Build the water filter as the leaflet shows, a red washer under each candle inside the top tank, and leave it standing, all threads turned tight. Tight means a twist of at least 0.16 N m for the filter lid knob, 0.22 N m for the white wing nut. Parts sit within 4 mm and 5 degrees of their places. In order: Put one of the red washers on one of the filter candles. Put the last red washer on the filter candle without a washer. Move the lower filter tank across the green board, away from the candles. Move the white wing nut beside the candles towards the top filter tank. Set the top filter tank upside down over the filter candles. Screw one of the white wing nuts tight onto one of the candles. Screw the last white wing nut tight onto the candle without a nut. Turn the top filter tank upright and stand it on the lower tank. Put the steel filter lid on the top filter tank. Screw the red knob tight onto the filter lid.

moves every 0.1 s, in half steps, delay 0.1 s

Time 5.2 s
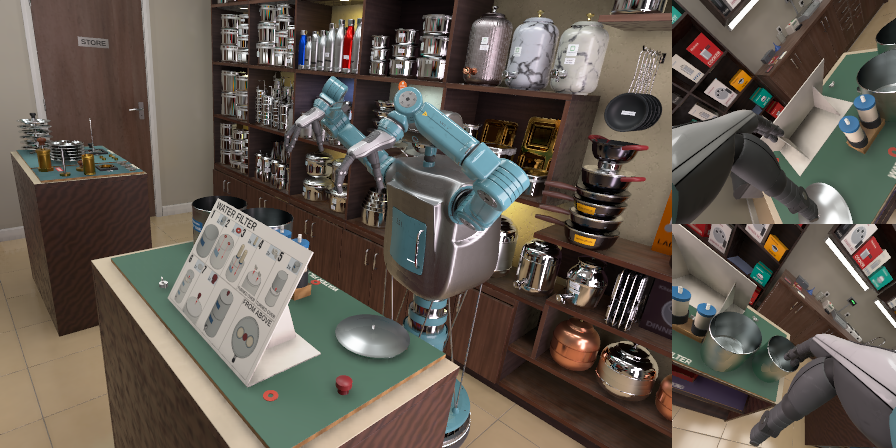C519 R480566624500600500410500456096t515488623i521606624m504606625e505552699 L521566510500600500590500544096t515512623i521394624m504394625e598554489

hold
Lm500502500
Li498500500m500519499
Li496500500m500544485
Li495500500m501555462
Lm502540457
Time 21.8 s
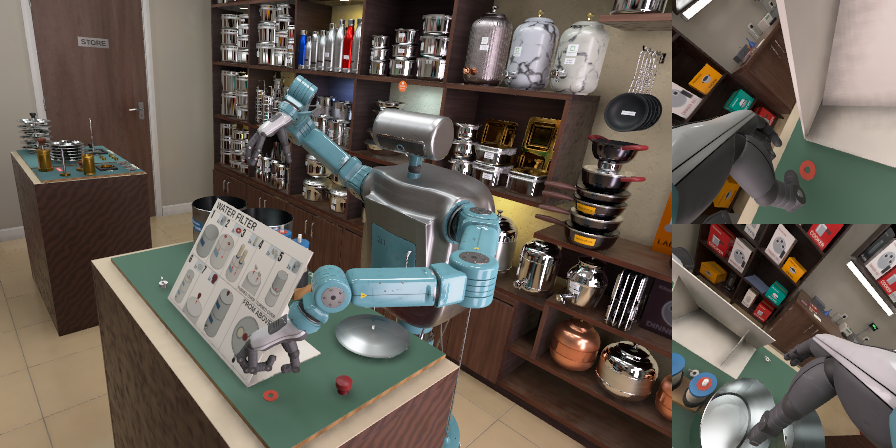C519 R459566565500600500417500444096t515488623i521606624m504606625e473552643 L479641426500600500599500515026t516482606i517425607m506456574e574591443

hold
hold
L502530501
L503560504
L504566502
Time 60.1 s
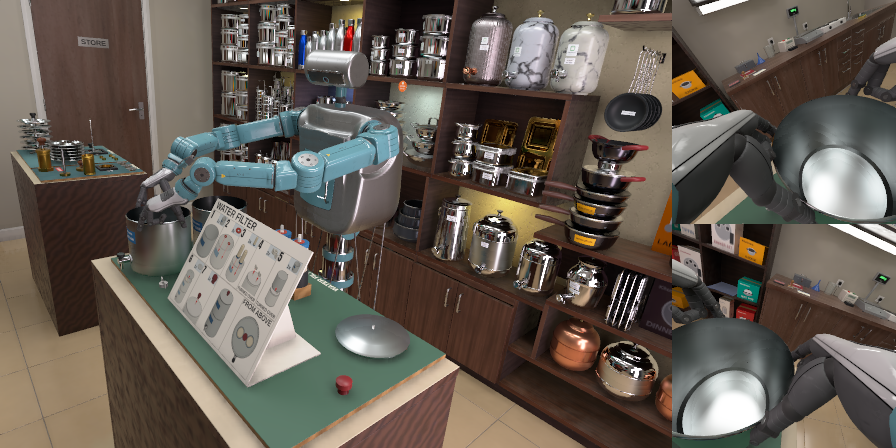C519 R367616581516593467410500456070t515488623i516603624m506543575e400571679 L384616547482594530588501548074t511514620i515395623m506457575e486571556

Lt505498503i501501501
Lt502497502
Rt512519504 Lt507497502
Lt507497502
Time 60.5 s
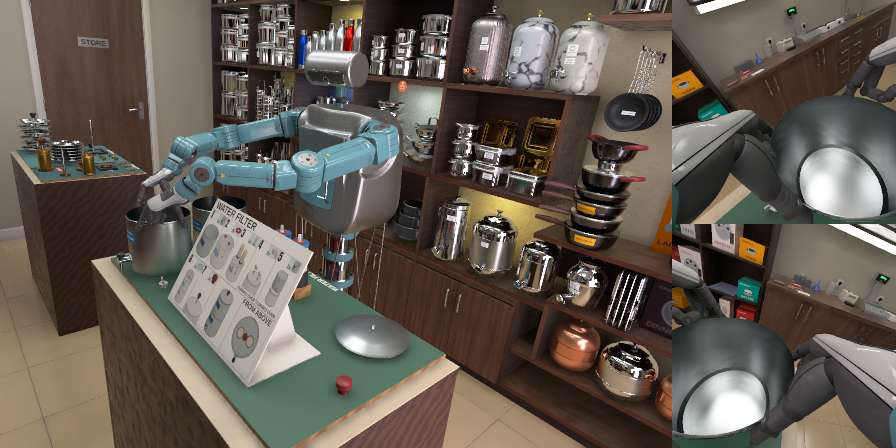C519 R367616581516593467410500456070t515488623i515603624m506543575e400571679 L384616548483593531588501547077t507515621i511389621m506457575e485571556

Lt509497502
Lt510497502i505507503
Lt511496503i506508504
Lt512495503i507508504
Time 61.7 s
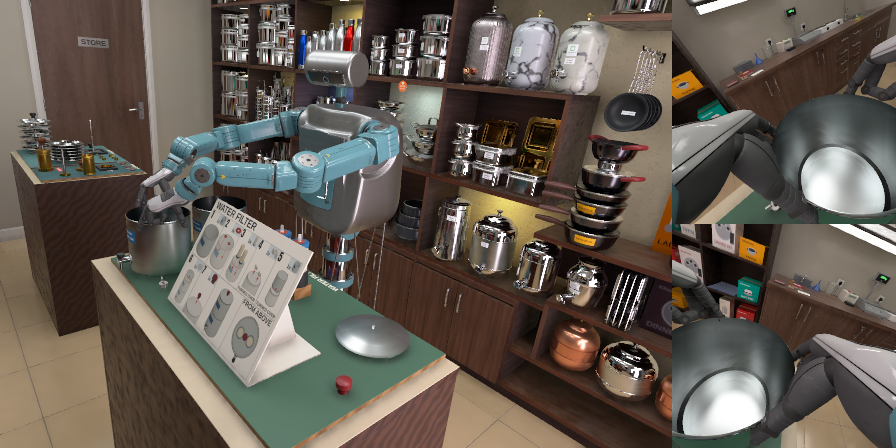C519 R367616581516593467410500456070t515488623i515604624m506543575e400571679 L384616547483593531589501546076t514515622i515391622m506457574e486571556

R502498505501500498500t513518504 L502498505501502498500t512489503i505515505
R496496516502500496500 L506494492t510489504i504515505
R491494522t509516503i502488503e492490519 L510492485500500500500i503514504m500501500
R489494521t506511502i501491502 L509490482t505490503
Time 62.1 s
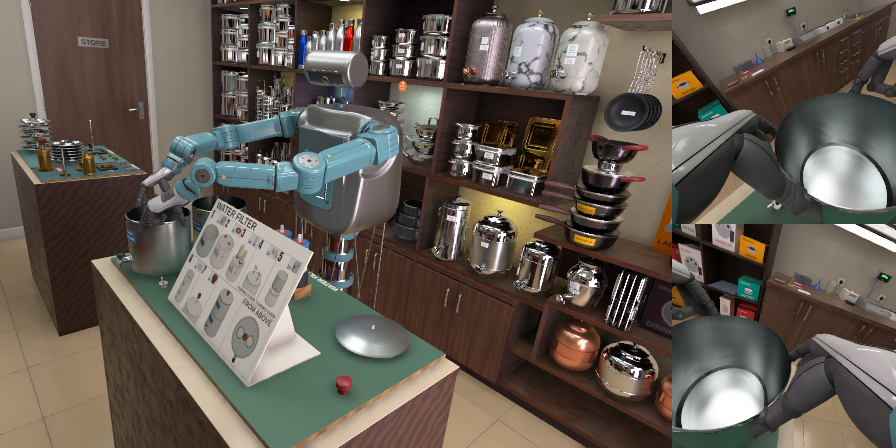C519 R367616583517593468411501455062t520494625i518599625m506543575e399571681 L385616546483593531589501546072t521513623i518397625m506456574e487571555

R490494515t503505501 L508494486t501494502i502505501
Rt500499500i498508499 L505498491t498498501i501499500
Rt495493499i497514497 Lt494504499i496491498
Rt491487497i497512497 Lt492507498i495490497
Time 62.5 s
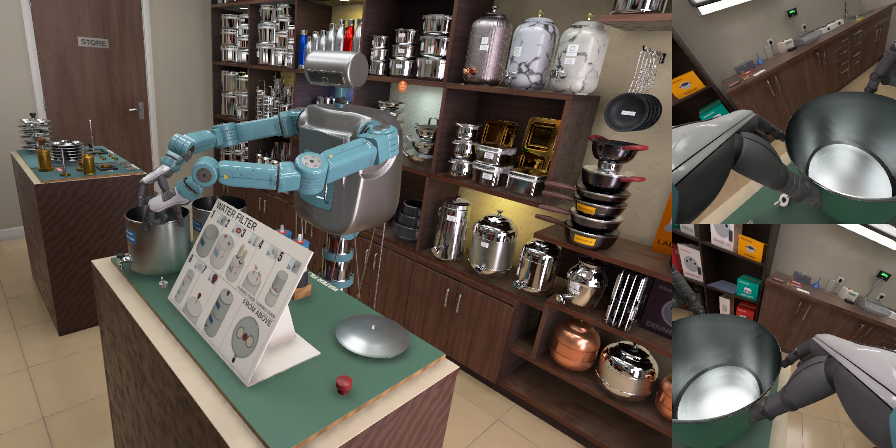C519 R365615586518593468411502455050t525503627i518593627m506543575e398570684 L387614543483593531589501546058t524504626i521405627m506457574e488571553

Rt492488497i498507498 Lt493507498i496492497
Rt495491497
Lt498502499i499498499
hold
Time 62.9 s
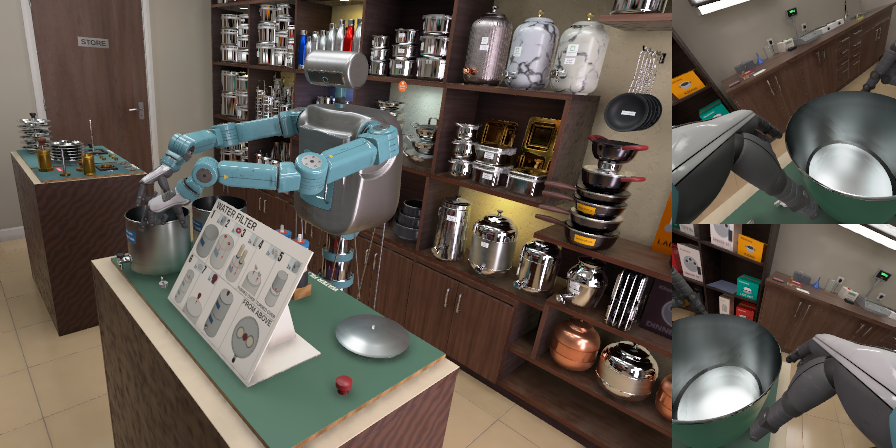C519 R365615586518593468411502455069t516490624i515604624m506543575e398570684 L387615543483593531589501546070t516511623i516395624m506457574e488571553

hold
hold
hold
hold
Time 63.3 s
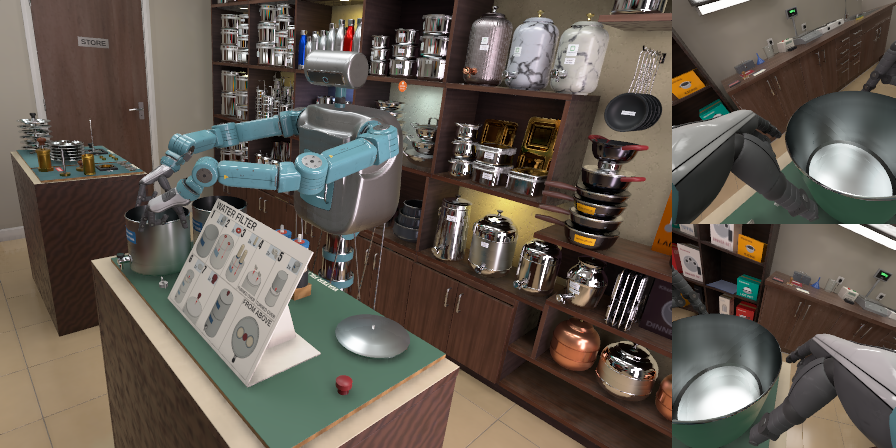C519 R365615586518593468411502455071t516488623i515604624m506543575e398570684 L387615543483593531589501546071t515512623i515394624m506457574e488571553

L500474500t500489502i500512502
L502444501t500484502i500517502
L503412506t500485501i500516501
R499500502 L505396512t500489500i500512500
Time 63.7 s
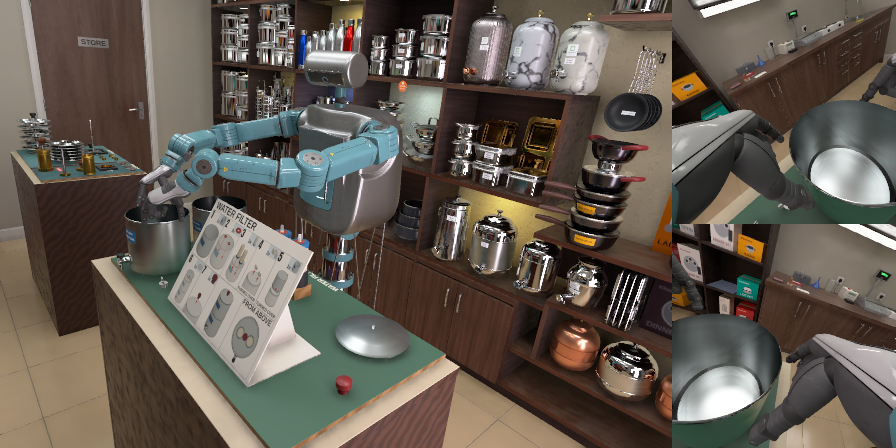C519 R365615586518593468411502455071t516488623i515604624m506543575e398570684 L387607543483593531589501546053t516500625i515408626m506457574e488569551

L508386518498500499500t500490500i500512500e506442485
R498500504 L513388523498498499500t500494500i500505500
R500500504 L519390533496492498500t500495500i500505500
R500502504 L528400542494486494500
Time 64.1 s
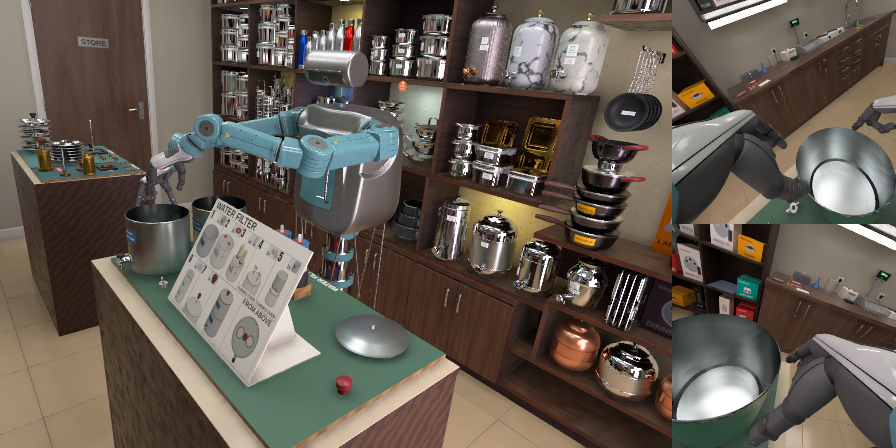C519 R364615587518593468411502455071t516487623i515604624m506543575e398569684 L389583547483594530588501548036t516489625i515420625m506457574e490558548

R497500505 L543418555490472490500t500497500
R496500507 L562448562484458487500t500497500
R497500510 L578496553480450482500t500501500e511472492
R497500510 L586540539480444478500t500494499i500508499m500500499e500486500
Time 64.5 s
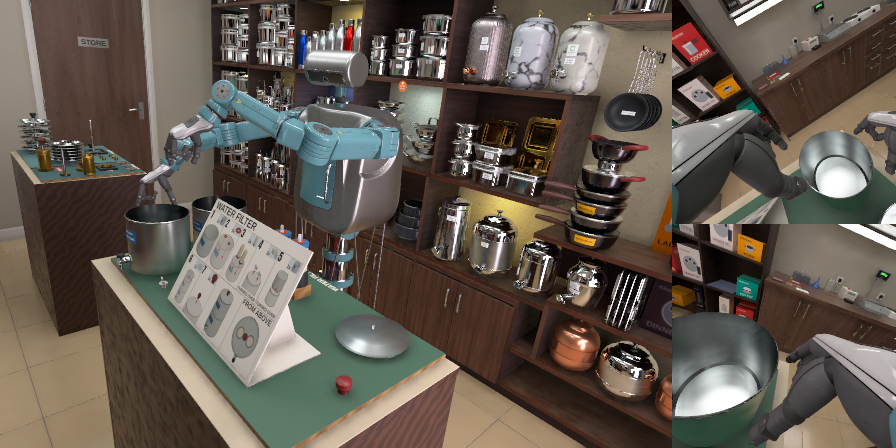C519 R364615588518593468411502455071t516487623i515604624m506543575e398570685 L400569558484597517574501567032t515486625i515422625m506457574e492549546

R496500507 L584568520484446475500t500498500i499500500m500499500
R497502505 L576582506485450476500i500498500e496510503
R498500504 L572590493490454476500e500500500
L569592485492458477500e503486499
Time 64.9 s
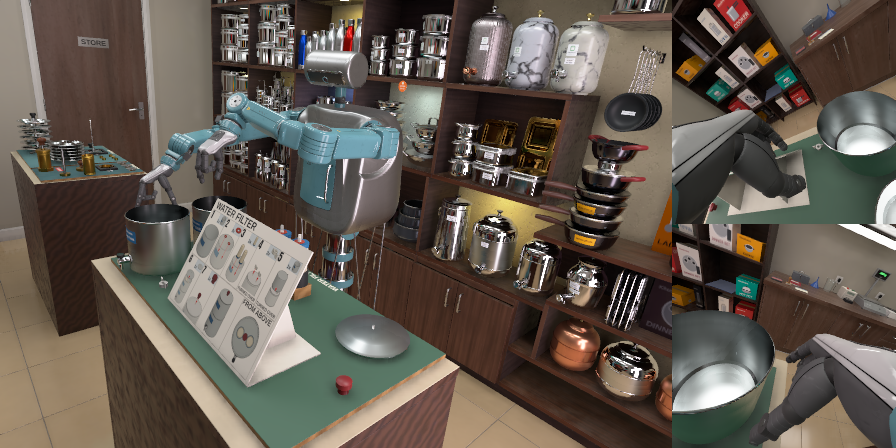C519 R363615590518593468411502455071t516487623i515604624m506543575e398570687 L417583561496600501544501590030t515484625i515423625m506456574e492548545

R499500502 L567590477494460477500m500501500e506486497
L566590469496462478500e506486497
L563590463497462480500e506488497
L561586458499464481500e503488499
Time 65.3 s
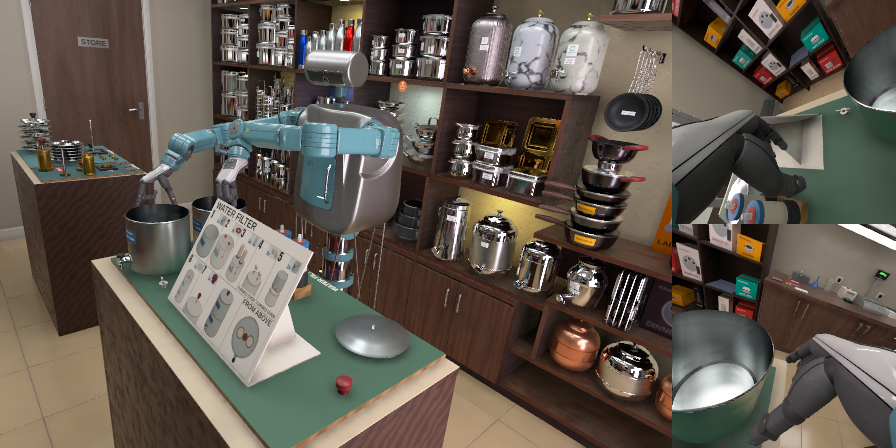C519 R363615590518593468411502455071t516487623i515604624m506543575e398570687 L432602555512599497517501599030t515484625i515422625m506457574e493546545

L561584453500466482500e505504496
L560580446500468482500e507526490
L561578442502470483500
L560574434501470485500
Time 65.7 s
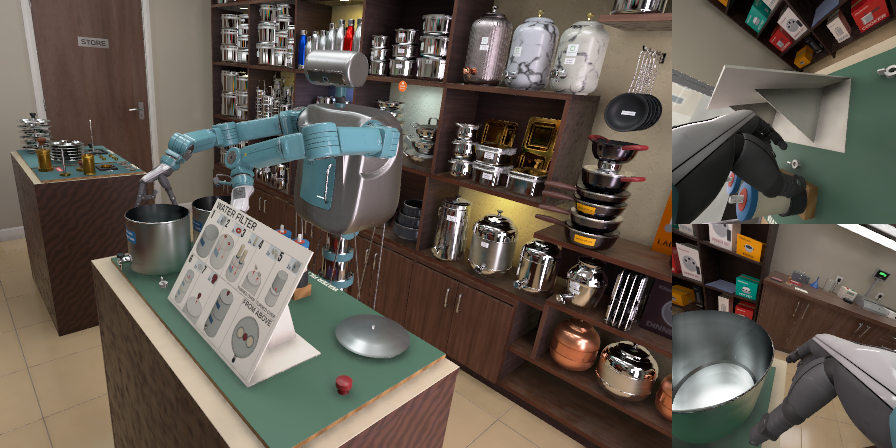C519 R363615590518593468411502455071t516487623i515604624m506543575e398570687 L446620545525597502492500600030t515484625i515422625m506457574e495547544

L559568427502474488500
L557560426502478488500
L548546435
L536530449501496498500e525510484
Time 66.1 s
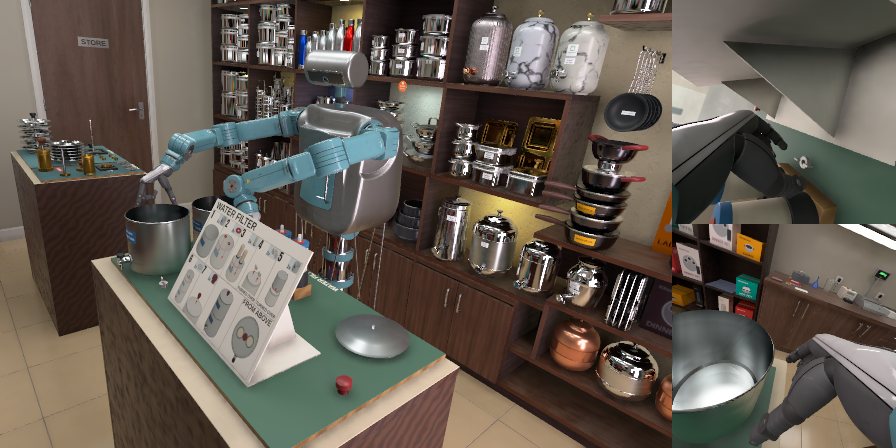C519 R363615590518593468411502455071t516487623i515604624m506543575e398570687 L459634530533594509474500597030t515484625i515422625m506457574e500556539

L520514470500498500500
hold
hold
hold
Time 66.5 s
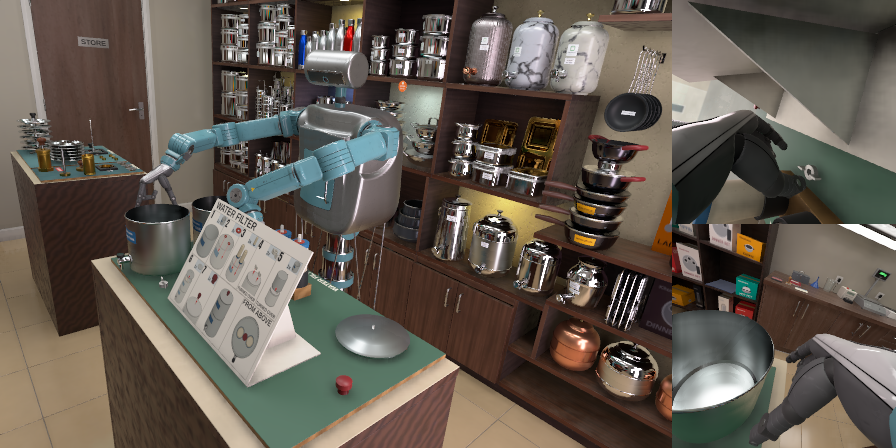C519 R363615590518593468411502455071t516487623i515604624m506543575e397570687 L462636525533594509473500596030t515484625i515422625m506457574e504557537

hold
hold
hold
L500500500
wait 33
L502504501
L508528502
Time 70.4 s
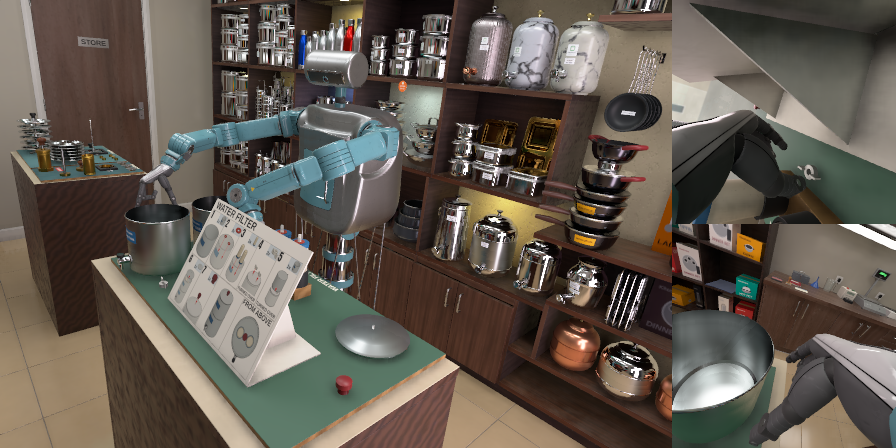C519 R363615590518593468411502455071t516487623i515604624m506543575e398570687 L462636525533594509473500596030t515484625i515422625m506457574e504557537

L514552503
L516560504
L513552505
L512538504
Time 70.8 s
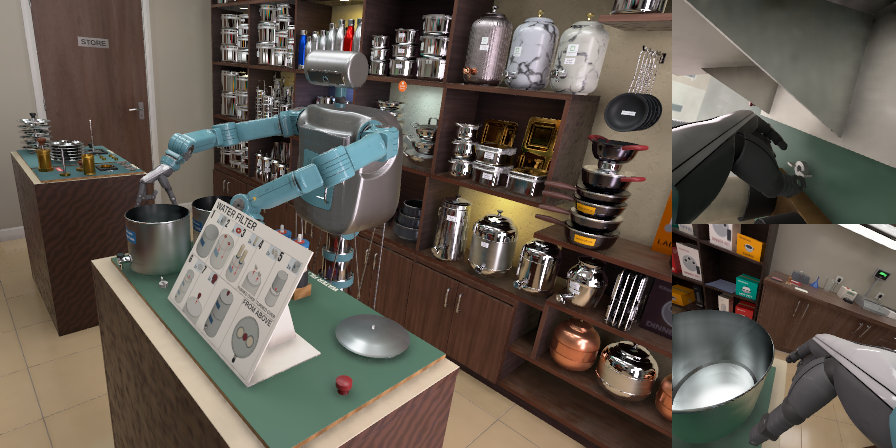C519 R363615590518593468411502455071t516487623i515604624m506543575e398570687 L465645526533594509473500596030t515484625i515422625m506457574e504562537

L508524502
L504512500
L502504501
hold
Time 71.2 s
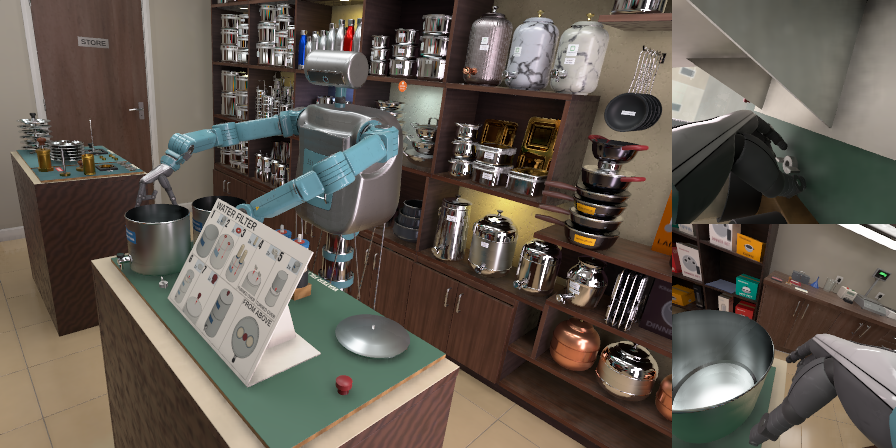C519 R363615590518593468411502455071t516487623i515604624m506543575e397570687 L466651526533594509473500596030t515484625i515422625m506457574e504566538

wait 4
Lt500499499i500501500
Lt500495500i500505500
hold
Li500505500
Lt500495500i500505500
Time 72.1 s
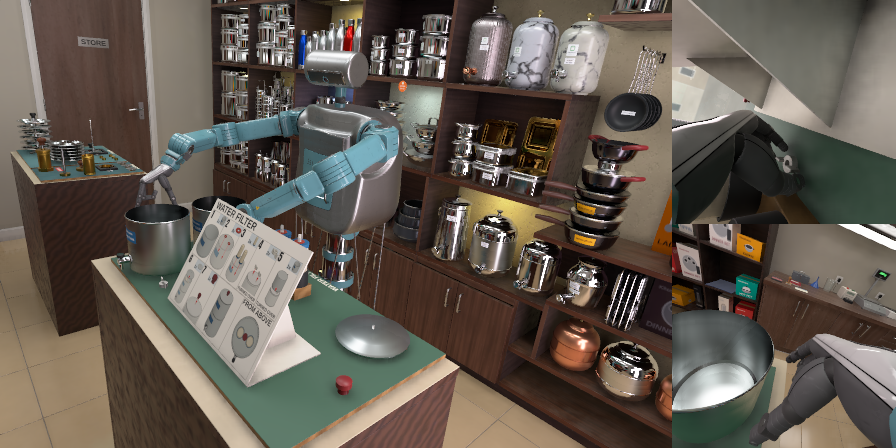C519 R363615590518593468411502455071t516487623i515604624m506543575e398570687 L466651526533594509473500596025t515481625i515426625m506457574e505566538

Lt500495500i500505500
Lt500494500i500505500
Lt500494500i500505500
Lt500494500i500505500
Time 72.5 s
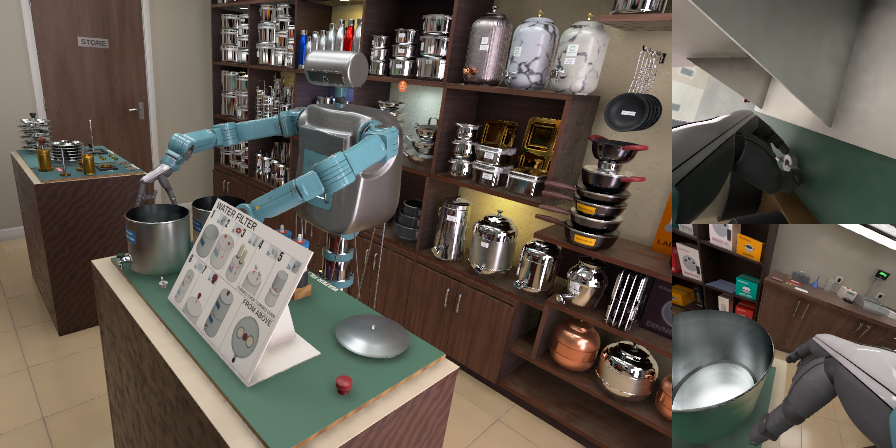C519 R363615590518593468411502455071t516487623i515604624m506543575e398570687 L466651526533594509473500596019t515478625i515431626m506457574e505566538

Lt501493500i500505500
Lt500493500i500506500
Lt500493499i500506499
Lt501492499i501506500
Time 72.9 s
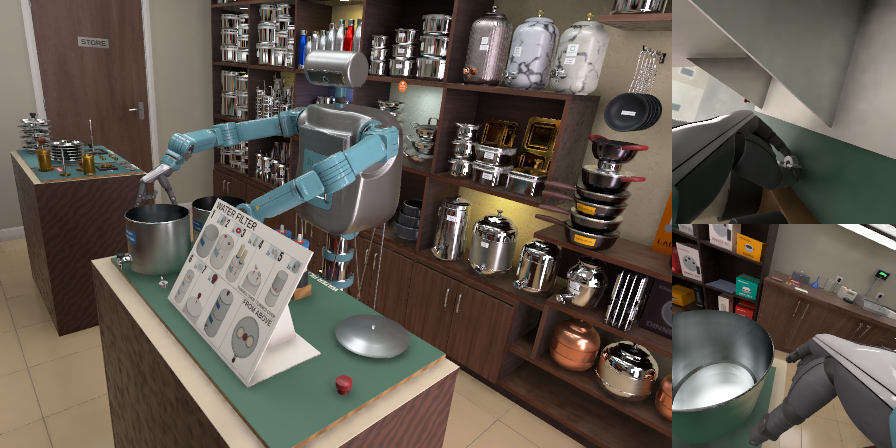C519 R363615590518593468411502455071t516487623i515604624m506543575e398570687 L466651526533594509473500596010t514472625i515437626m506457574e505566538

Lt501495499i501504499
Lt501491497i501509497m500500498
Lt501486496i502513495m500500497
Lt501488497i502511497m500500497
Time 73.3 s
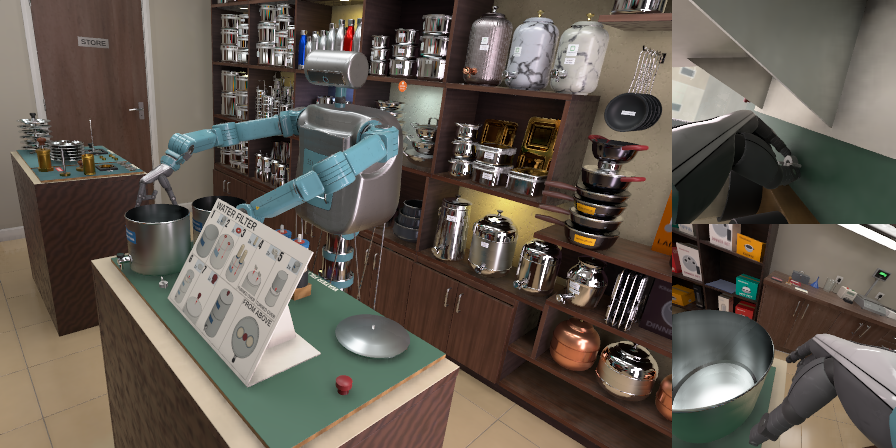C519 R363615590518593468411502455071t516487623i515604624m506543575e398570687 L466651526533594509473500596007t515470625i515438625m506457573e505566538

Lt501493498i501507498m500500497
Lt501492498m500500497
Lm500500497
Lt501493498m500500497
Lt501491498i501508498m500500497
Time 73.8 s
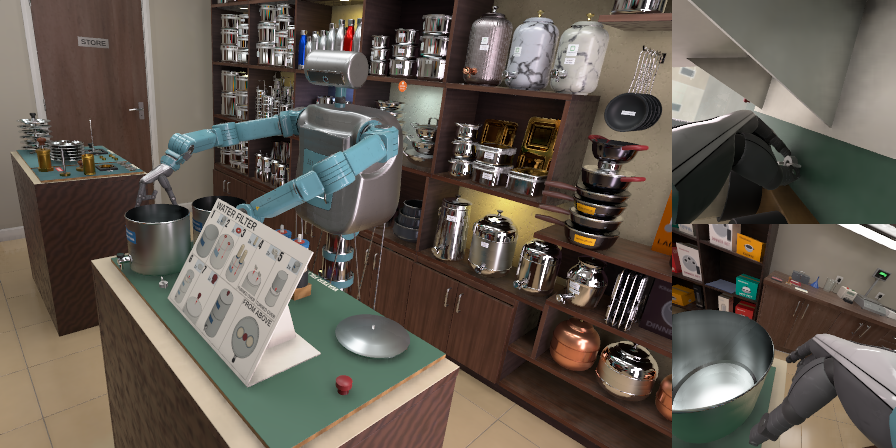C519 R363615590518593468411502455071t516487623i515604624m506543575e398570687 L466651526533594509473500596007t515470625i515438625m507456568e505566538

Lt501493498i501506498m500500497
Lm500499498
hold
hold
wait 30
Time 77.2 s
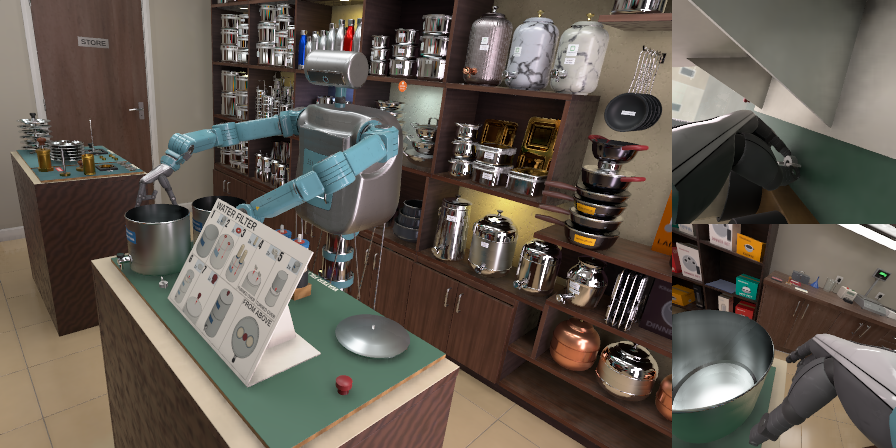C519 R363615590518593468411502455071t516487623i515604624m506543575e398570687 L466651526533594509473500596008t515470624i515438625m507455565e505566538

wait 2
L498494499
L495488497
L492480498e496482500
L488472501
L477460517500504500500
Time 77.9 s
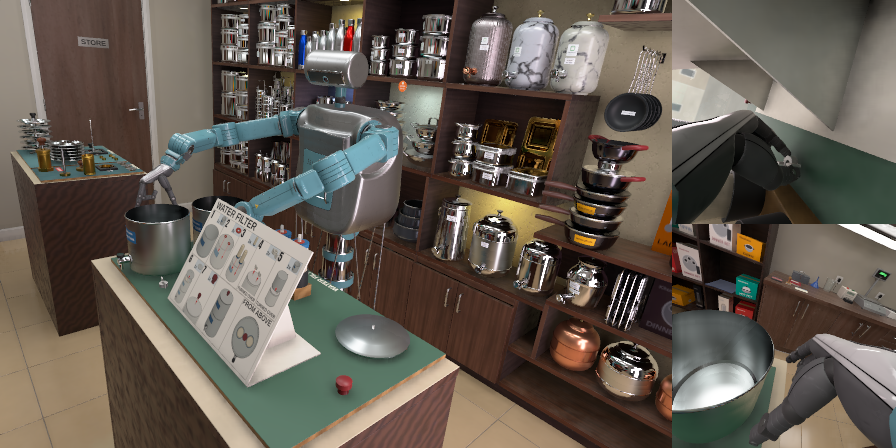C519 R363615590518593468411502455071t516487623i515604624m506543575e397570687 L465648526533594509473500596008t515470624i515438625m507455565e504564538

L464452538500512500500
L456452565500524500500
L453458588501536498500
L460466601501542498500e461474527
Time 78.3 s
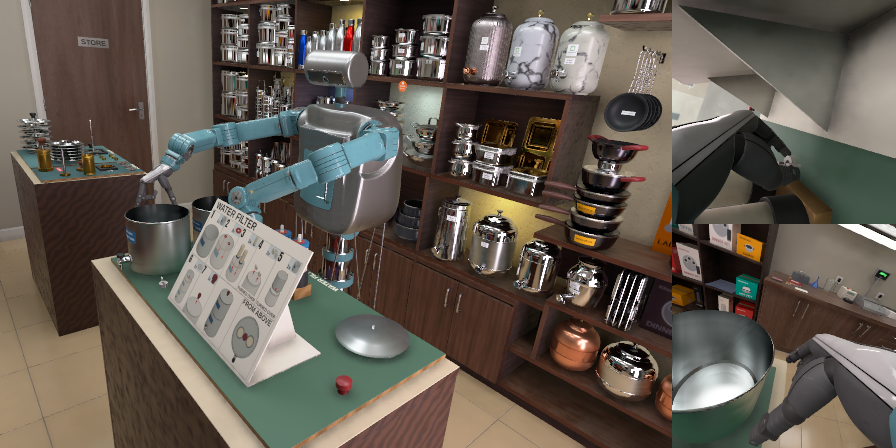C519 R363615590518593468411502455071t516487623i515604624m506543575e398570687 L459639533533594506482500598008t515470624i515438625m507455565e500559539

L471474607500544500500e463476528
L480480610500544500500t500494499i501507498e463482530
L490486612500544500500e465490531
L502496612500544500500e463496535
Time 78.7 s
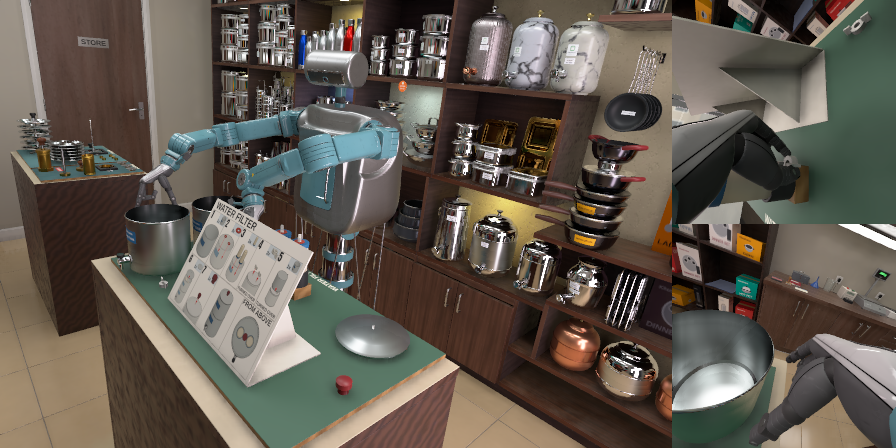C519 R363615590518593468411502455071t516487623i515604624m506543575e398570687 L452633555534594495514500599008t515470624i515438625m507455565e492555545

L512510610501542498500
L522532600501532498500
L526552584502522501500
L517558552502512501500
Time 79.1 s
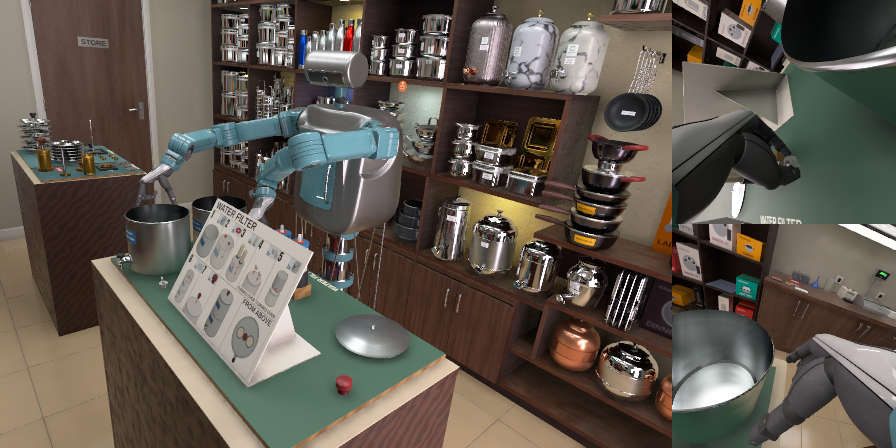C519 R363615590518593468411502455071t516487623i515604624m506543575e397570687 L454635578531594485542500591008t515470625i515438625m507455565e484557554

L507552522
R500500500 L501544503
L501536498
L500526500e498510508
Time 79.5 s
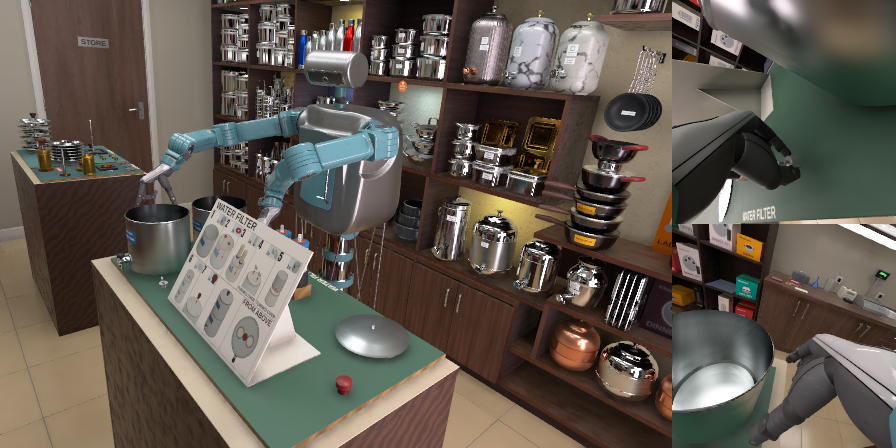C519 R363615590518593468411502455071t516487623i515604624m506543575e397570687 L456646585530594484547500588008t515470625i515438625m507455565e482565558

L500520500
hold
hold
Lt500493498
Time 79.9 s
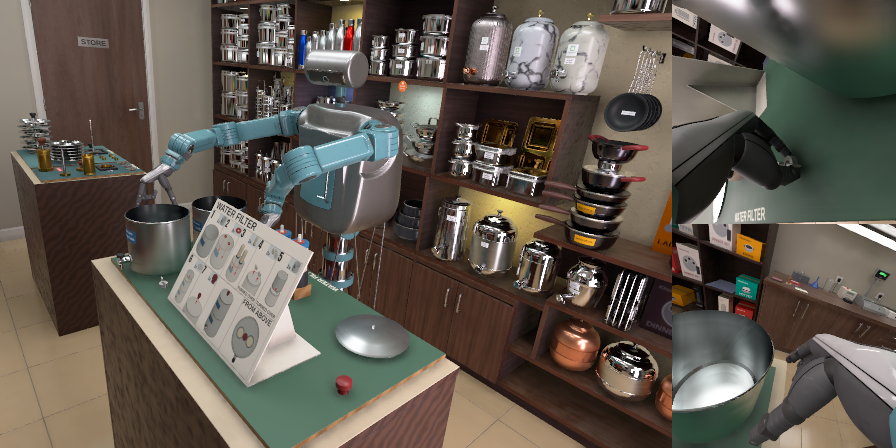C519 R363615590518593468411502455071t516487623i515604624m506543575e398570687 L456651585530594484547500588008t515470625i515438625m507455565e482567560

hold
hold
hold
Lt500494499
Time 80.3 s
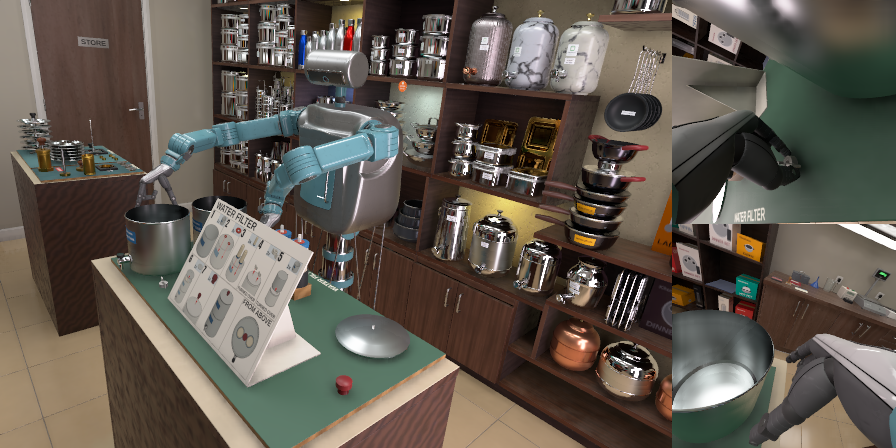C519 R363615590518593468411502455071t516487623i515604624m506543575e398570687 L456651585530594484547500588008t514470624i515438625m507455565e482567560

hold
hold
hold
hold
hold
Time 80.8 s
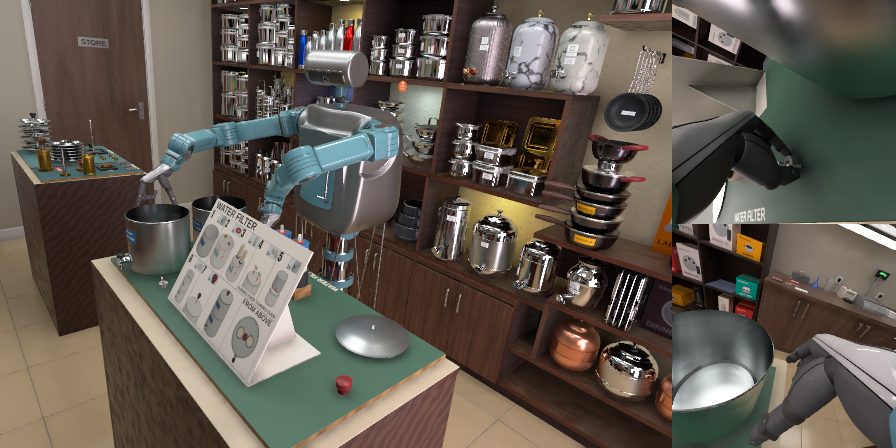C519 R363615590518593468411502455071t516487623i515604624m506543575e398570687 L456651585530594484547500588008t514470625i515438625m507455565e482567560

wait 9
Lt500496499i500504499
L499498502t500499500i500501500
Lt500501500i500499500
L497496501t500502500i500499500
L496490500t500502500i500498500
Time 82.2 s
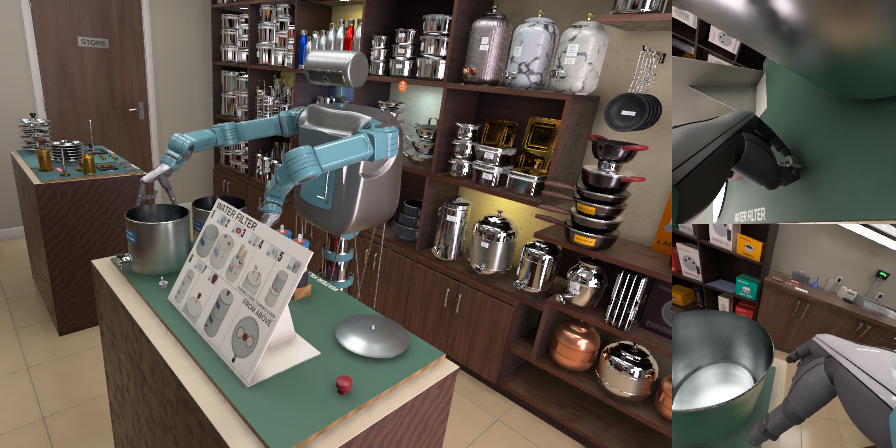C519 R363615590518593468411502455071t516487623i515604624m506543575e398570687 L456650585530594484547500588010t514471625i515437625m507455565e482567560

L494480503t500503500i500497500
L490468506t500507500i500493500m500500502
R499494502 L487456507t501511500i500488500m500501505
R501466507 L488444505t501514500i500484500m500500504
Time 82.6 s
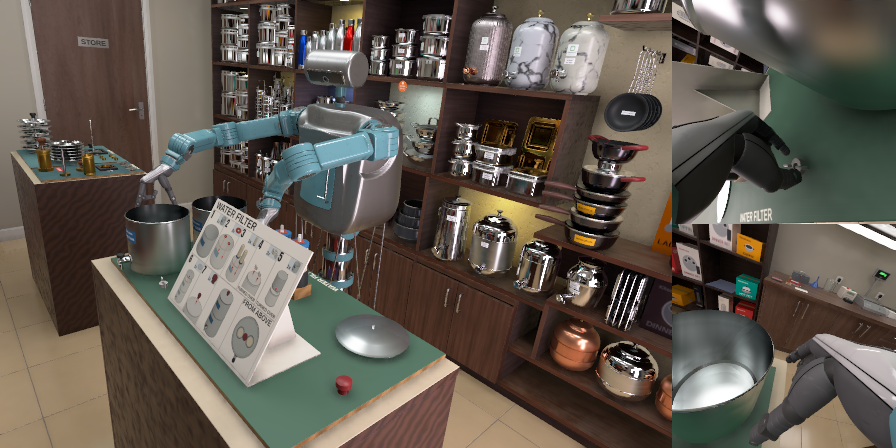C519 R363615590518593468411502455071t516487623i515604624m506543575e398570687 L454645586530594484547500588018t514477625i515432625m507456566e481565560

R501436519 L489434503501502503500t501516500i500482500m500500506
R503420545496498498500 L485422499507506513500t500517500i500482500e513444475
R507426572493494496500 L480414494515510526500t500518500i500483500e531432455
R517452591488492493500 L472416492526516541500t500518498i500484498m500500502
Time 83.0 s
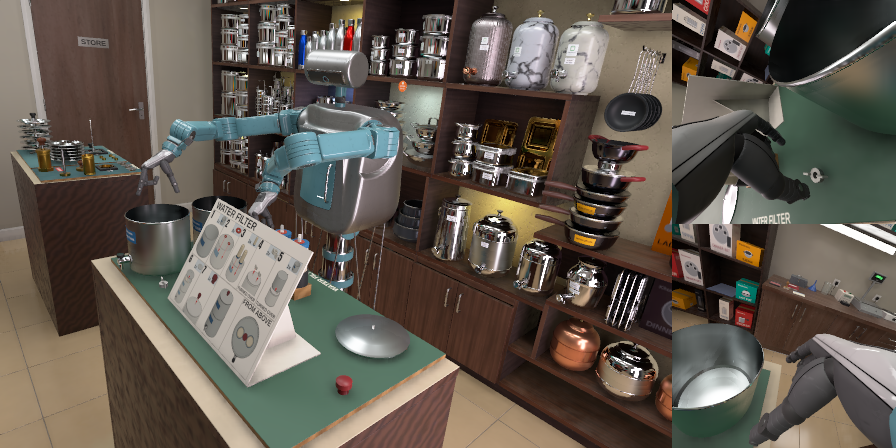C519 R364602597519592466411501454071t516487623i515604624m506543575e396565693 L451630586523596487549500587049t515496625i515409626m507456573e482556557

R531488596483492489500 L466426491534522552500t500513498i500489498
R542514588482490488500e522506616 L462438491541524556500
R550530576483490489500e530506606 L461452493543526555500
R557540564483490489500e533508592 L459462492546526554500
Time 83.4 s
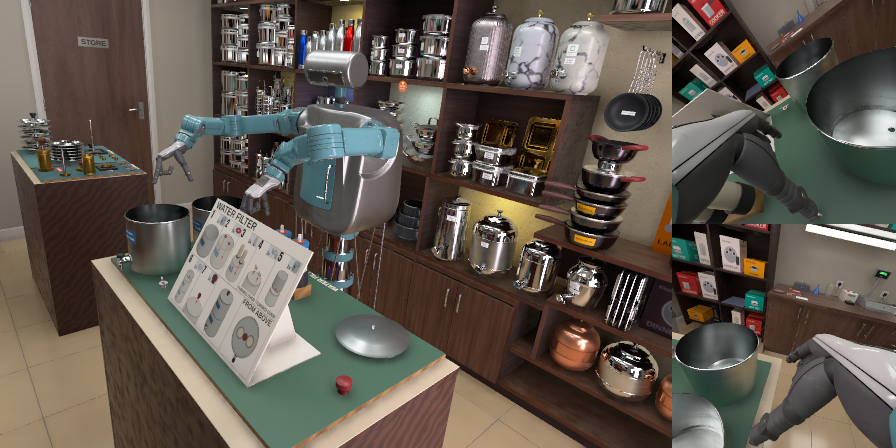C519 R371600615527586457414501449071t516487623i515604624m506543575e398565716 L442615585486598512563499578072t515512623i515395624m507456574e498547541

R565548553482490488500e535508580 L456472493550526551500
R576550540482488488500 L450482492552524548500
R583546528483490489500 L450494492551522545500
R572534513489494492500 L459516492537516533500
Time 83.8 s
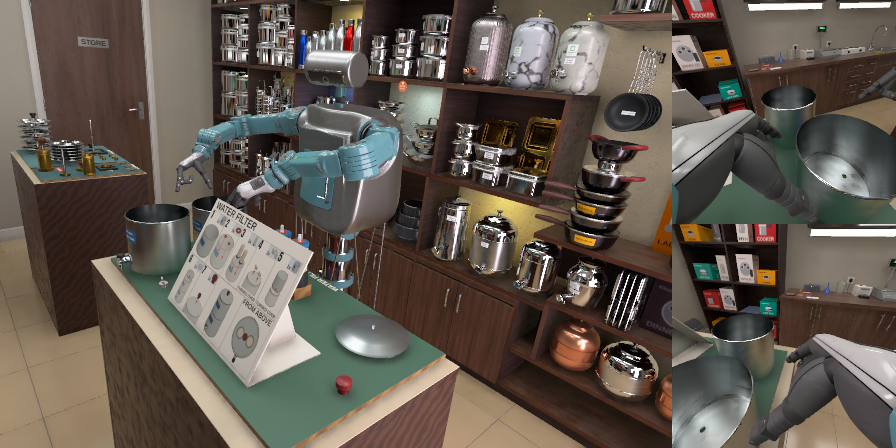C519 R386609625536578449418500443071t516487623i515604624m506543575e405567733 L431609585459577549576499565072t515512623i515395624m507456574e520555530

R555518500494496494500 L472534494520510518500
R529508497 L483528498510504507500
L493512501
hold
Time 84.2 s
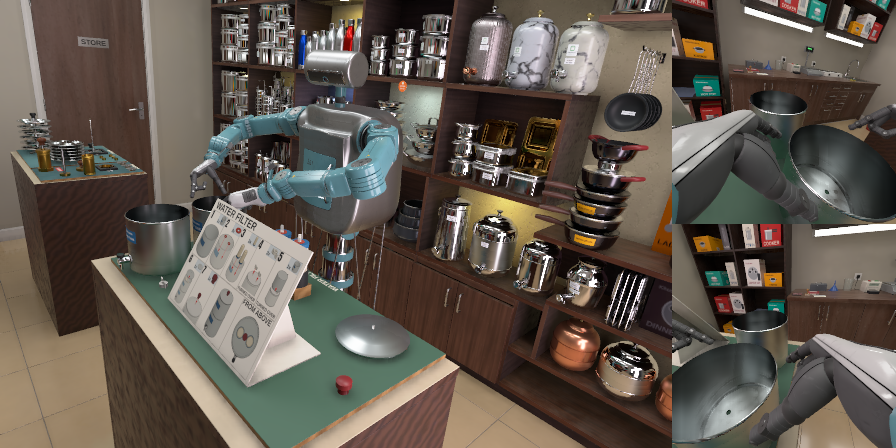C519 R396613626540574446420500441071t516487623i515604624m506543575e408568738 L426612585454564562580500559072t515512623i515395624m507456574e526565529

L500502500
hold
hold
hold
hold
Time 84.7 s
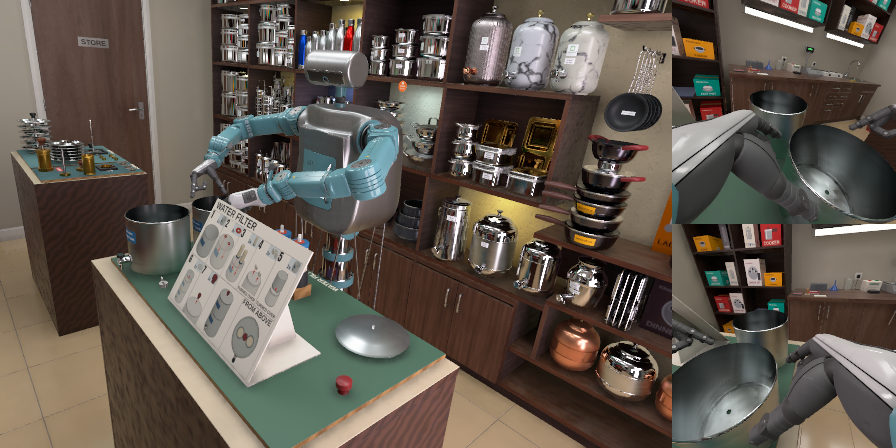C519 R396613626540574446420500441071t516487623i515604624m506543575e408568738 L426613585454564562580500560072t515512623i515395624m507456574e526566529

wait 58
R504520497 L499520502
R505542496 L497542505e492524507
R506564494 L496564507
R506574492 L495574509
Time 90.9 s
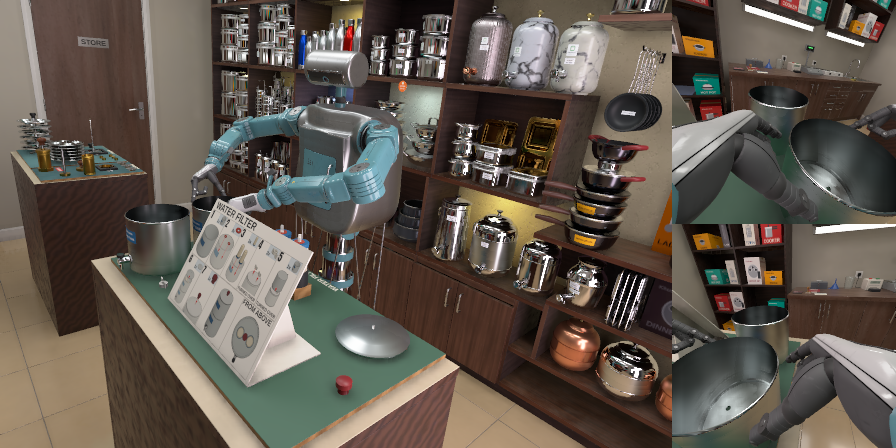C519 R396618625540574446420500441071t516487623i515604624m506543575e408570737 L426618586454564562580500560072t515512623i515395624m507456574e525569530

R509568491 L494568511
R510550490 L493550512
R511526488 L491526513
R510508485 L490508515
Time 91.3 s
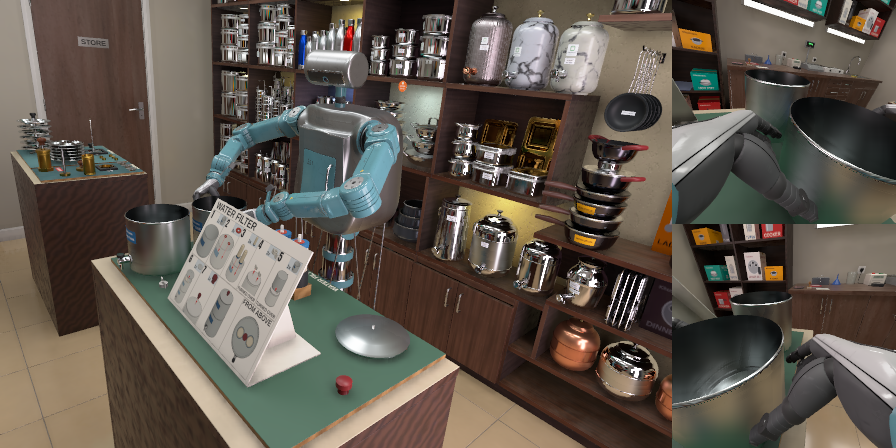C519 R398631623540574446420501440071t516487623i515604624m506543575e408577734 L424631588454564562580500560072t515512623i515395624m507456574e523579534

R510500485 L490500515
R510500485 L490500515
R512500486 L490500515
R512500486t502502501i502501500 L490500515t503498501e482496504
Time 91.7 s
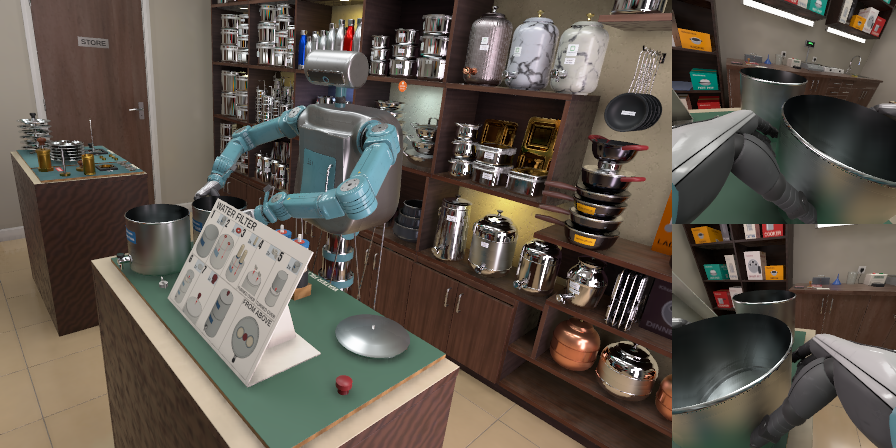C519 R400631620540575446419500441074t513485622i513606623m506543575e408580732 L422632590454564561580500560076t512515622i514393623m507456574e521581535

L492500514t505496502i502502501e485496503
Rt504505502i504499501 Lt507494503i503503502e491500504
Rt505507503i504497502 Lt507492503i503504502
Rt506507503i504496502m500501500 Lt508491504i504505503
